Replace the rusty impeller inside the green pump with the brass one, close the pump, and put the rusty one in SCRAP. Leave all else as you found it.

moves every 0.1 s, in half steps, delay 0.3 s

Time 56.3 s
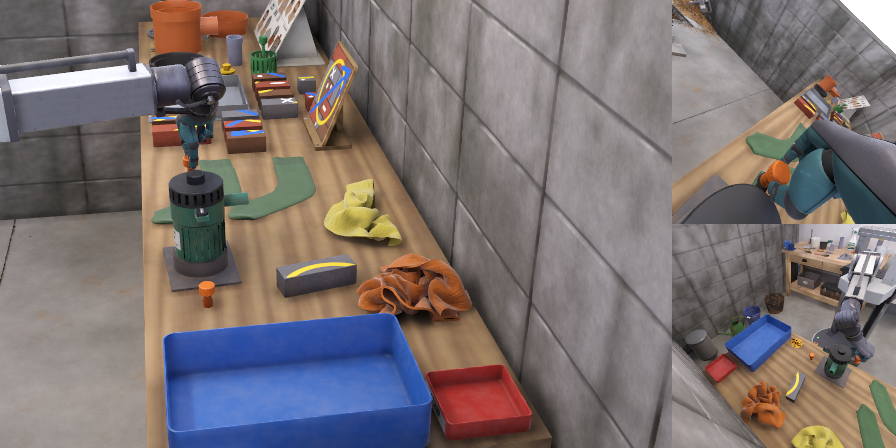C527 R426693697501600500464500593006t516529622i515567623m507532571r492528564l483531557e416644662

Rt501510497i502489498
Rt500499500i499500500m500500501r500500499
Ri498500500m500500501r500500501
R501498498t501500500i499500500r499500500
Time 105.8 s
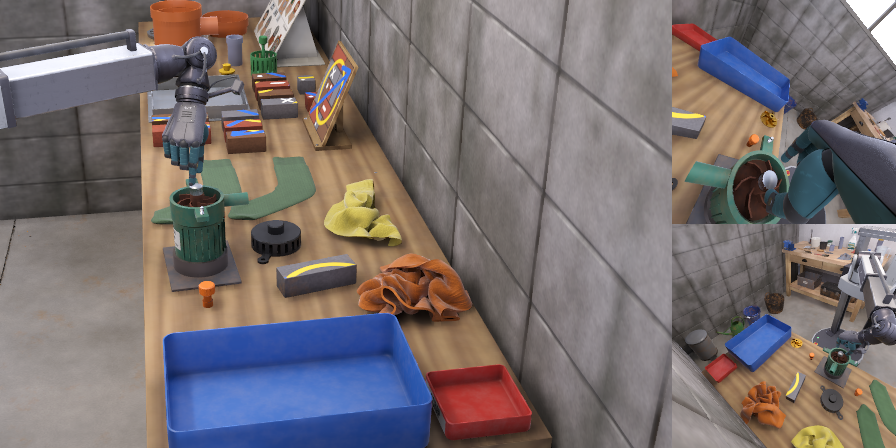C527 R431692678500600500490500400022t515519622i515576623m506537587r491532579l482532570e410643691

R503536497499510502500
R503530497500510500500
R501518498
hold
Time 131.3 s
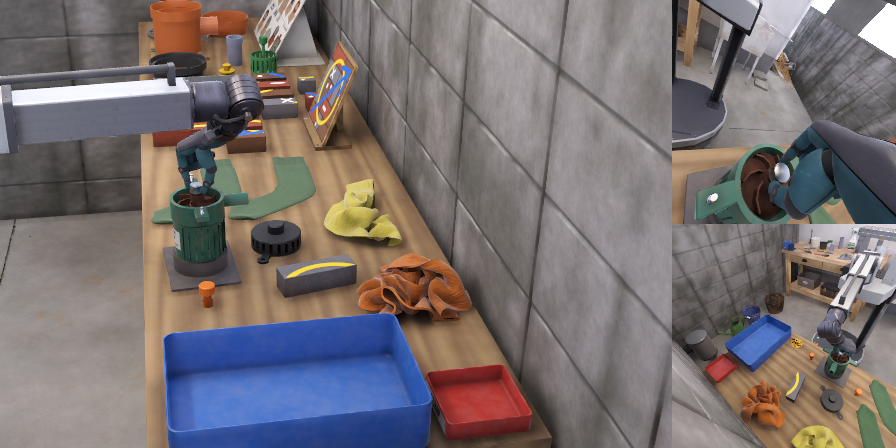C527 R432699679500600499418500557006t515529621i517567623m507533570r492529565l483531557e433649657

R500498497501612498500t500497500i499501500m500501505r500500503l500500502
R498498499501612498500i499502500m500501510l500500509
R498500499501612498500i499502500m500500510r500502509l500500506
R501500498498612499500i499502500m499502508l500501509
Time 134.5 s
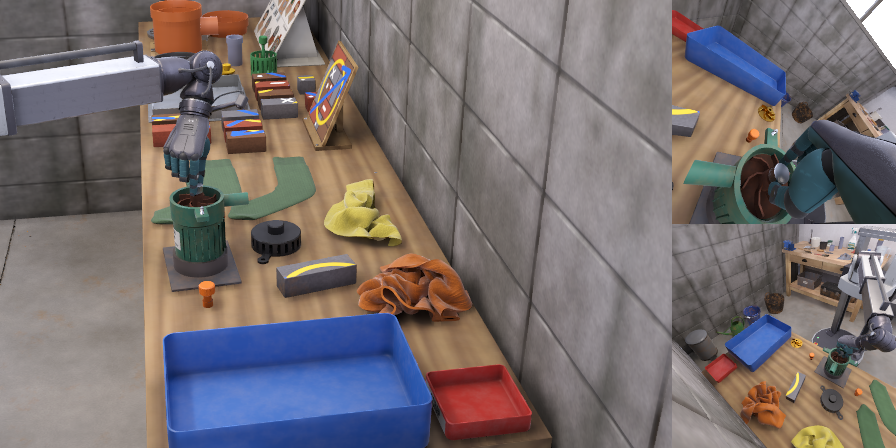C527 R431699678500600499482499402008t515528622i515566623m506536587r491532578l481532570e412649692

R501498496501400498500m500498496r500499496l502500496
R500498497501390498500m500499496r500499496l501499496
R501500498501388498500t502519493m501499496r500499496l501499496
R501500498501388498500m501499496r500499496l500499496
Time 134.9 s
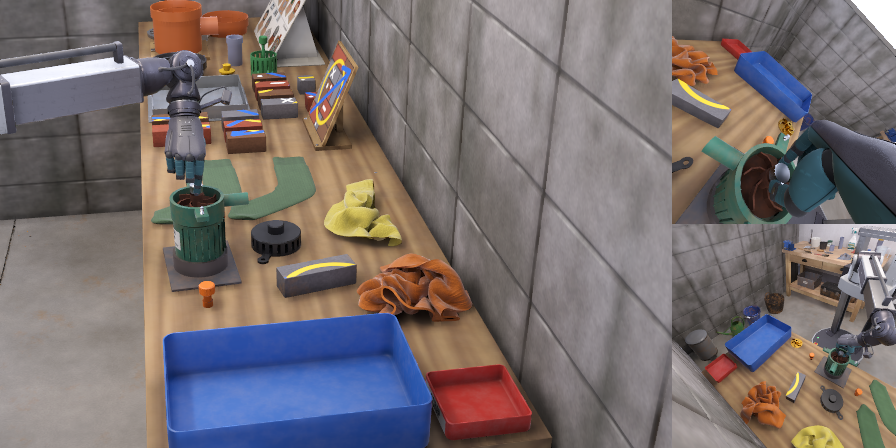C527 R431699679500600500527500404003t515531622i516564622m506534582r491530574l483531565e403649690

R500500497503388500500m500499496r500499496
R500500497503388500500t501519493m500499496r500499496
R501500498503386500500m500499496r500500496l500501498
R501500498504386498500m500500496r500500496
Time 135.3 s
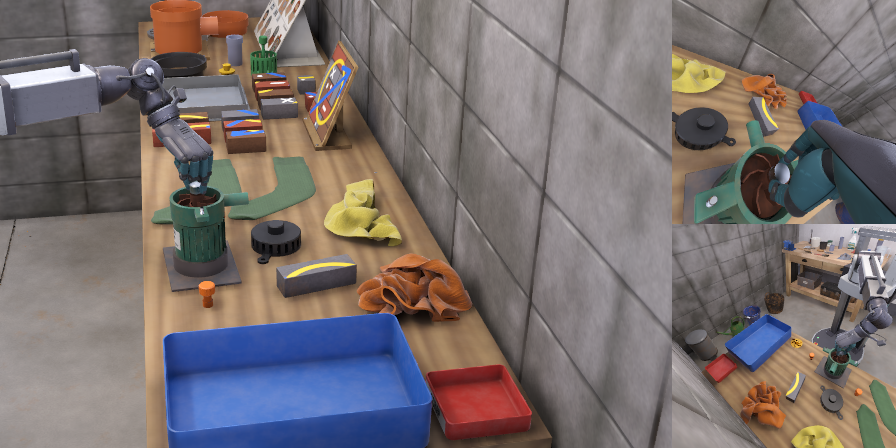C527 R431699679499600499589500454002t516531622i516564622m507532577r491529570l483530560e386649676

R501498498506388499500
R503498497504388501500m500501498r500500497
R503498497503388500500
R503498497504388501500
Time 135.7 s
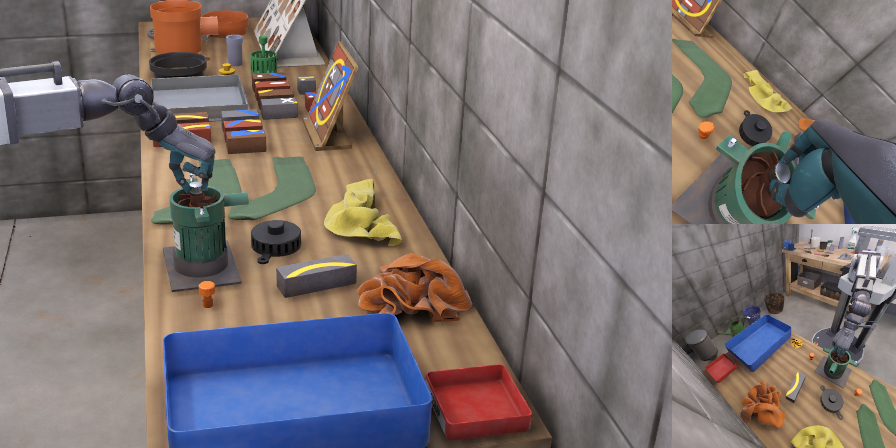C527 R431699679500600499594501535001t515532621i516565623m507532572r492529566l483531557e384649657

R501498498504386501500
R501498498504388501500
R503496497503394503500
R504494498503434503500
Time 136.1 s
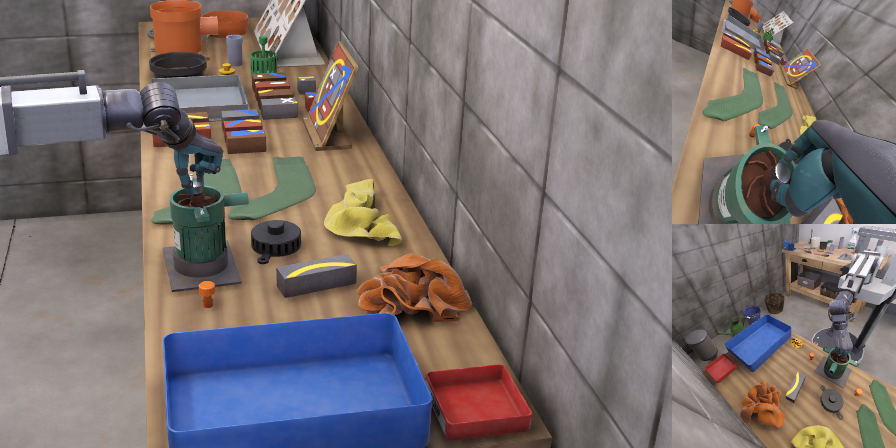C527 R431699678500600499539501592002t514532621i516565623m507533571r492529565l483531556e398649644

R503492500502476504500
R500494497500496503500
hold
Rt503518493m500500499r500500498
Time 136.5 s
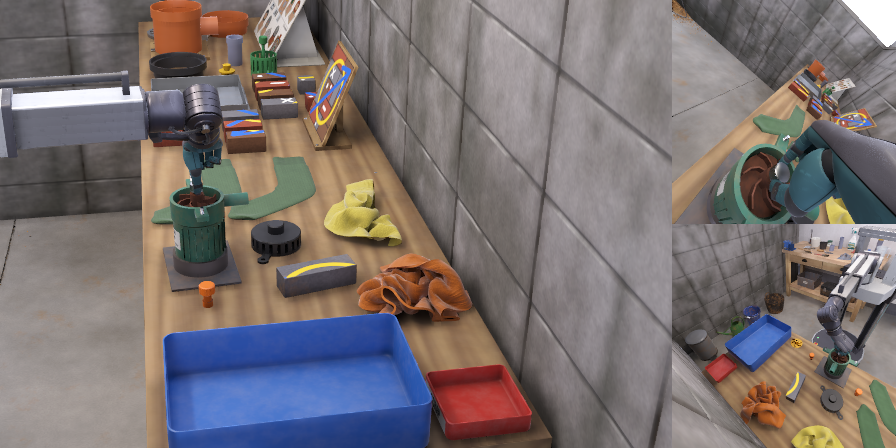C527 R432699678501600500479500598002t514532621i516565623m507533571r492529565l483531556e416649644

hold
R501496498
R501482496500508500500
R502468491500516500500
R507464479500524500500
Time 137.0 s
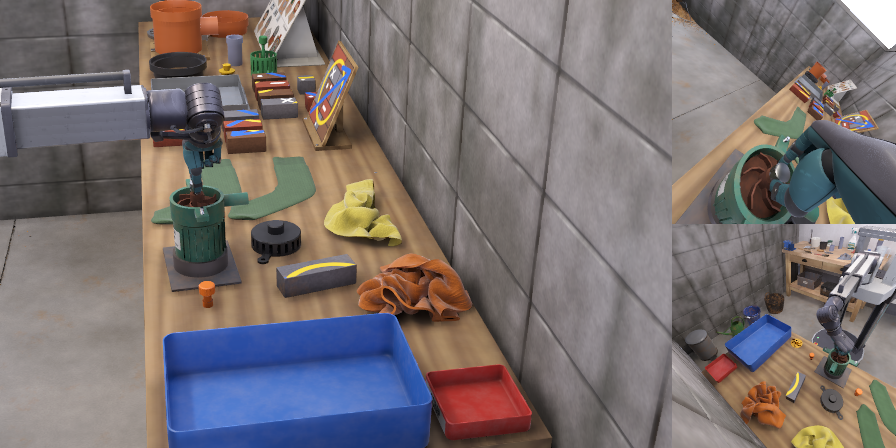C527 R431698678500600500479500598002t514532621i516565623m507533570r492528565l483531556e417648644

R511466468500530500500
R515474453500534500500
R519484443500536500500
R521490440500536500500
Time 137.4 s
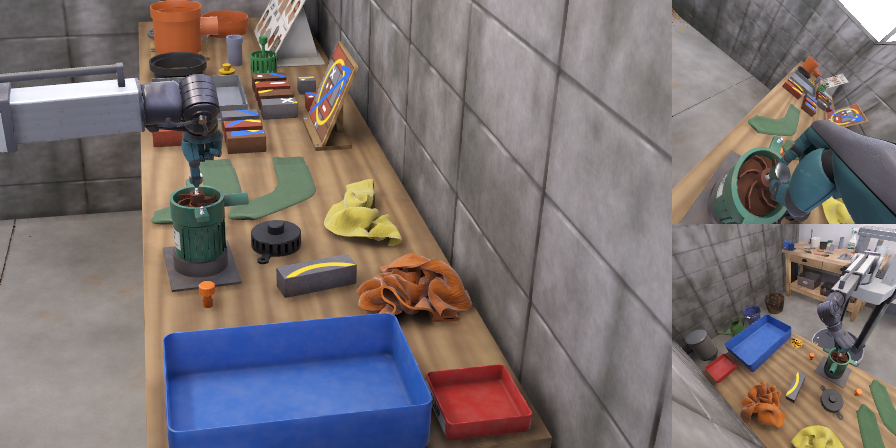C527 R432693677500600500489500599002t515532621i516565623m507533570r492528565l483531556e415644642

R519496443500536500500t504518493
R519506446500536500500
R516518449500536500500
R515528453500536500500
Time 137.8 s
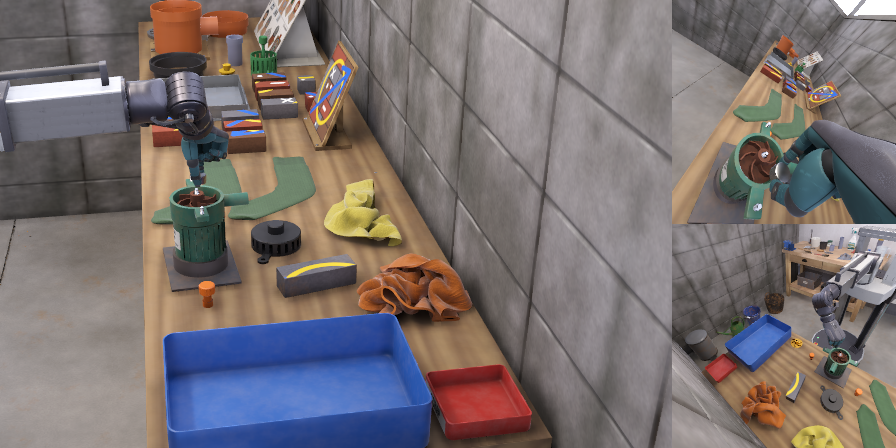C527 R436689666500600500516500599002t515532621i516565623m507533570r492528565l483531556e411640631

R513538459498536499500
R512546461498536499500
R513550462498536499500
R512554463500536500500
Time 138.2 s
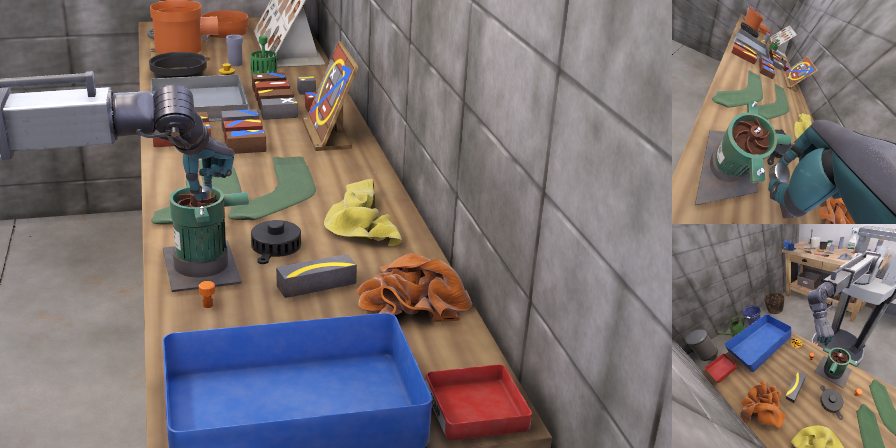C527 R439692655500600501541500591002t516532621i516565623m507533570r492528565l483531556e407643623

R511554465500536500500
R511552465498534499500
R512552463498534499500t501517494
R512552463500536500500
